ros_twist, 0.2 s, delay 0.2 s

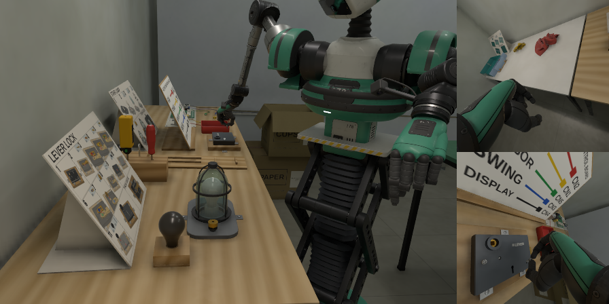R -204 -644 88, -34 0 -94, -1 -100 0, 0, tips 18 35 107, 19 54 109, 7 45 64, -10 43 57, -21 41 52. L 460 258 239, 0 0 -100, -100 0 0, 15, tips 15 -26 125, 15 -68 126, 6 -43 74, -10 -40 66, -21 -39 59. Base. Camera 1096 363 488, -76 -58 -31, -62 79 4

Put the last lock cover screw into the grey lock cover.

right_twist: {linear: {x: -0.029, y: -0.017, z: -0.038}, angular: {x: -0.01, y: 0.02, z: 0.02}}
right_gripper: {position: 0.000}
right_thumb: {thumb_x: 0.000, thumb_y: 0.000, thumb_z: 0.000}
right_index: {index_x: 0.000, index_y: 0.000, index_z: 0.000}
right_middle: {middle_x: 0.000, middle_y: 0.000, middle_z: 0.000}
right_ring: {ring_x: 0.000, ring_y: 0.000, ring_z: 0.000}
right_little: {little_x: 0.000, little_y: 0.000, little_z: 0.000}
left_twist: {linear: {x: 0.000, y: 0.000, z: 0.000}, angular: {x: 0.00, y: 0.00, z: 0.00}}
left_gripper: {position: 0.015}
left_thumb: {thumb_x: 0.000, thumb_y: 0.000, thumb_z: 0.000}
left_index: {index_x: 0.000, index_y: 0.000, index_z: 0.000}
left_middle: {middle_x: 0.000, middle_y: 0.000, middle_z: 0.000}
left_ring: {ring_x: 0.000, ring_y: 0.000, ring_z: 0.000}
left_little: {little_x: 0.000, little_y: 0.000, little_z: 0.000}
cmd_vel: {linear: {x: 0.000, y: 0.000}, angular: {z: 0.00}}
